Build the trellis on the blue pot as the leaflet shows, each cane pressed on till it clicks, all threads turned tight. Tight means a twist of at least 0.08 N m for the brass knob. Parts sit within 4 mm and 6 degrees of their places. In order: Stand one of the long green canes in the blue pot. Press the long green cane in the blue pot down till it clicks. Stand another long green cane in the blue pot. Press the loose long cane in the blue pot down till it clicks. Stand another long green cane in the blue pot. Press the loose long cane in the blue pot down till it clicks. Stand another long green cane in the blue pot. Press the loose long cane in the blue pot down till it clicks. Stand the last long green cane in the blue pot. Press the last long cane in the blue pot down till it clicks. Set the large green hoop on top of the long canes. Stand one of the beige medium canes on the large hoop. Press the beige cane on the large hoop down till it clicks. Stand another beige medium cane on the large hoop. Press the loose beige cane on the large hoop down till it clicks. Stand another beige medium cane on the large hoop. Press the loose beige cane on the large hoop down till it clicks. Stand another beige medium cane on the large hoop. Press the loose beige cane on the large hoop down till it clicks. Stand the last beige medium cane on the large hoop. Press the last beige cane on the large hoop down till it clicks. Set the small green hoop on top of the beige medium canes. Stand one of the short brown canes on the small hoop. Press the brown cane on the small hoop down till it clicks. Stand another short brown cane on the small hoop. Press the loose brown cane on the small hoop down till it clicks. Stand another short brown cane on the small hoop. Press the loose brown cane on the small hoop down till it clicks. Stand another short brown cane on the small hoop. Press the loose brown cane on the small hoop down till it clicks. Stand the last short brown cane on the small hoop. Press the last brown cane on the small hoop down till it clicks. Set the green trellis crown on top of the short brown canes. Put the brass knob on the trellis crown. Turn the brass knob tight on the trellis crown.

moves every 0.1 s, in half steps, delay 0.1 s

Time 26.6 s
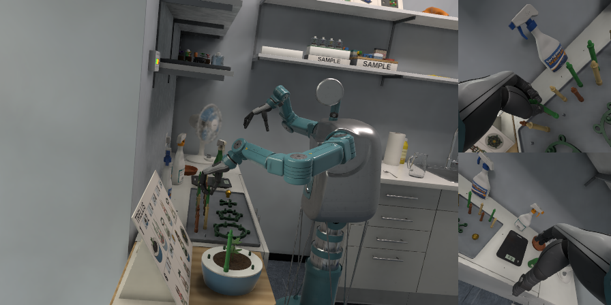C512 R543569750500600500400500509096t515488623i521606624m504606625e598562800 L494620611497600500600503500003t515462625i522442626m504446624e567573554

L533468404502484499500
L533470404502484499500
L532468402499484498500
L532468402499482498500
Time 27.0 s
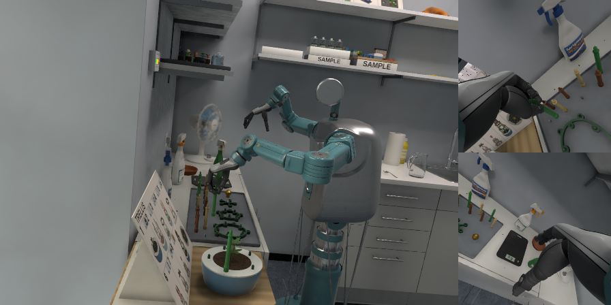C512 R543569749500600500400500509096t515488623i521606624m504606625e598562800 L502611588497600500599503512003t515462625i522443626m504446624e585566541

L533468404502480499500
L533468404502480499500
L534468401500480500500
L534468401500478500500
